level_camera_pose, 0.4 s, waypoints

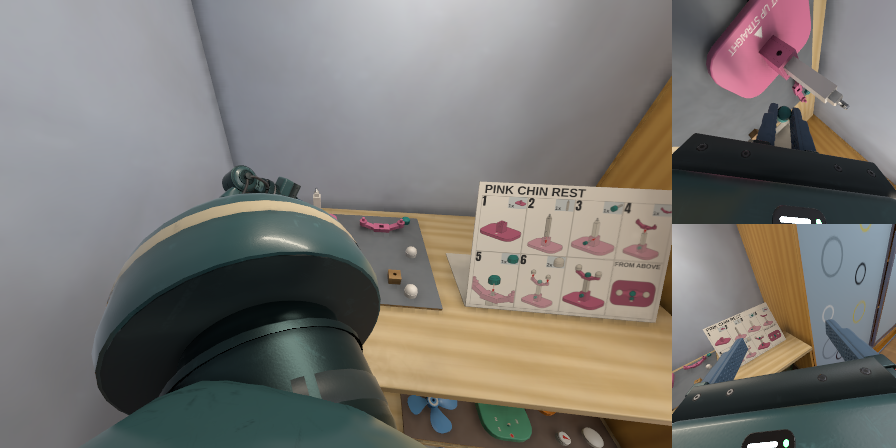R 455 146 -151, 61 7 79, 79 3 -61, 110. L -75 393 585, 70 64 33, 42 -73 53, 18. Base. Head 68 36. Camera 527, 0 59 81, 100 0 0
R614537212561507579579503439110 L481598396570564533542427553018 B500500500 E500500

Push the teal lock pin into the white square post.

L464610408567563540498448585001
